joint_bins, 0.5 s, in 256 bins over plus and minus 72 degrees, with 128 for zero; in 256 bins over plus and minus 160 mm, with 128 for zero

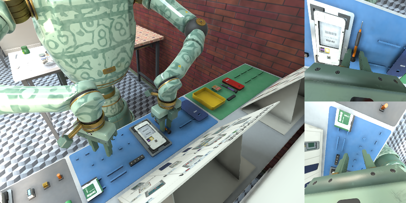R joints 68 40 -84 103 97 -100 -29, 440 -181 76, 1 0 -100, -85 -53 0, 42. L joints 70 21 -96 86 93 -88 97, 449 77 20, 0 0 -100, -3 100 0, 24. Torso joints 370. Base. Camera 793 -236 542, -62 45 -64, 59 80 -1

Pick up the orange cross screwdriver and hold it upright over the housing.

128 128 128 128 128 128 128 97 129 132 125 144 126 125 141 55 128 128 128 128
